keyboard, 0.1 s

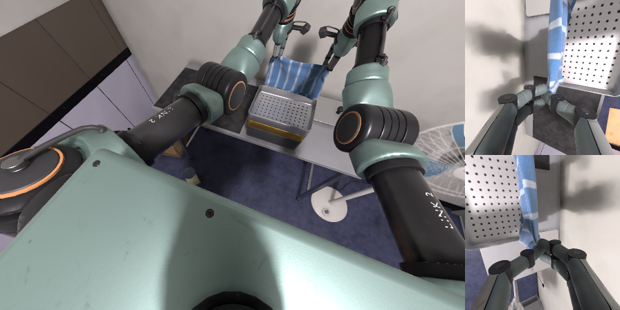R 357 361 562, 15 91 38, 34 -41 85, 0, tips 0 -8 144, 12 1 146, -12 2 146. L 178 361 634, 16 91 37, -34 40 -85, 0, tips 0 8 144, 12 0 145, -12 -2 145. Base. Camera 1519, 0 89 45, 100 0 0

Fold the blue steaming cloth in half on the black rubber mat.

R> a1 f15 L> a1 f15 k1 j1
